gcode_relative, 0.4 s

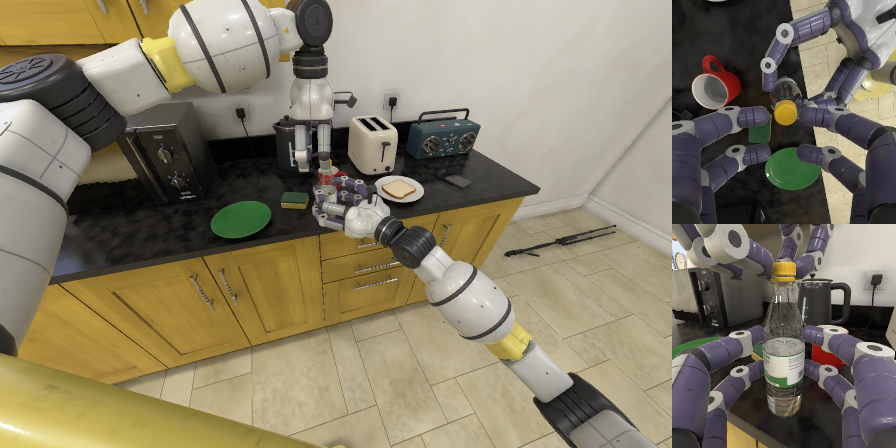R 799 182 1007, 58 82 0, 82 -58 0, 51, tips 30 -38 234, 29 38 234, -29 38 233, -29 -39 234. L 794 214 1110, 0 0 -100, -98 -21 0, 38, tips 30 32 210, 29 -32 211, -29 -32 211, -29 32 211. Camera 152 17 1449, 74 15 -66, 21 -98 0

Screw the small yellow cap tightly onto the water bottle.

T1 G91 G1 X0.0 Y0.1 Z0.0 A0.0 B0.0 C0.0 S36.2
T2 G91 G1 X-0.8 Y-2.4 Z0.3 A0.0 B0.0 C0.0 S29.0
T2 M100 (thumb) -1.0 -5.6 -0.2
T2 M100 (index) 0.0 5.6 0.0
T2 M100 (middle) 0.0 5.1 0.1
T2 M100 (ring) 0.0 -4.6 0.1
